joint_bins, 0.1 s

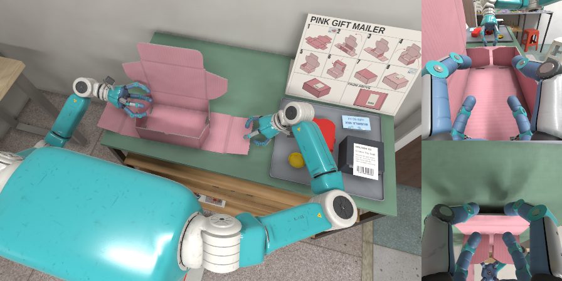R joints 42 63 -35 95 -76 80 69, 456 -284 853, -5 56 -83, -77 51 39, 47, tips 0 -30 123, 30 0 123, 0 30 123, -30 0 123. L joints 22 25 -8 108 -78 71 -101, 424 101 941, 6 -99 -12, -72 -12 68, 69, tips 0 41 123, 41 0 123, 0 -41 123, -41 0 123. Torso joints 383. Base. Camera -16 -289 1723, 42 15 -90, 29 -96 -2

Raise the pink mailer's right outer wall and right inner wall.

129 125 125 133 124 125 136 96 128 128 128 128 128 128 128 128 128 128 128 128 128 128 128 128 128 128 128 160 128 128 128 128 128 128 128 128 128 128 128 128 128 128 128 128
